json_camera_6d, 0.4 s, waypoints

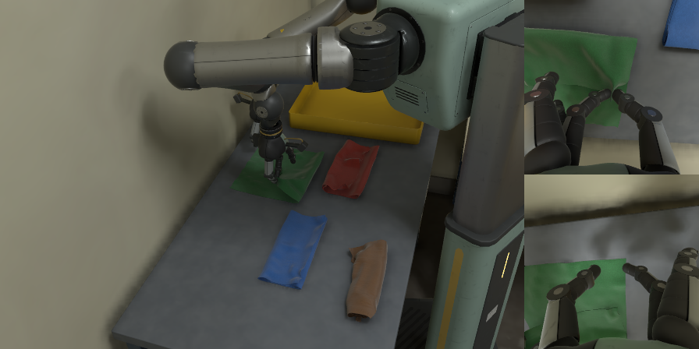R -8 -116 1720, -8 74 66, 38 -59 71, 32, tips 0 -26 145, 23 97 134, 0 24 146, -23 103 129. L 37 3 1530, 9 76 64, -38 62 -69, 0, tips 0 10 146, 23 -81 144, 0 -8 148, -23 -84 143. Base. Camera 998, -7 -79 -61
{"right": {"position": [-0.008, -0.116, 1.720], "rotation": [-0.923, -0.306, 0.233, 0.376, -0.594, 0.711], "gripper": 0.032, "thumb": [0.000, -0.026, 0.145], "index": [0.023, 0.097, 0.134], "middle": [0.000, 0.024, 0.146], "ring": [-0.023, 0.103, 0.129]}, "left": {"position": [0.037, 0.003, 1.530], "rotation": [0.921, 0.183, -0.344, -0.379, 0.619, -0.688], "gripper": 0.000, "thumb": [0.000, 0.010, 0.146], "index": [0.023, -0.081, 0.144], "middle": [0.000, -0.008, 0.148], "ring": [-0.023, -0.084, 0.143]}, "base": [0.000, 0.000, 0.000]}

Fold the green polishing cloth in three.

{"right": {"position": [-0.008, -0.116, 1.720], "rotation": [-0.923, -0.306, 0.233, 0.376, -0.594, 0.711], "gripper": 0.032, "thumb": [0.000, -0.026, 0.145], "index": [0.023, 0.101, 0.130], "middle": [0.000, 0.025, 0.146], "ring": [-0.023, 0.103, 0.129]}, "left": {"position": [0.033, 0.006, 1.529], "rotation": [0.921, 0.183, -0.344, -0.380, 0.619, -0.688], "gripper": 0.034, "thumb": [0.000, 0.026, 0.145], "index": [0.023, -0.103, 0.129], "middle": [0.000, -0.024, 0.146], "ring": [-0.023, -0.101, 0.131]}, "base": [0.000, 0.000, 0.000]}
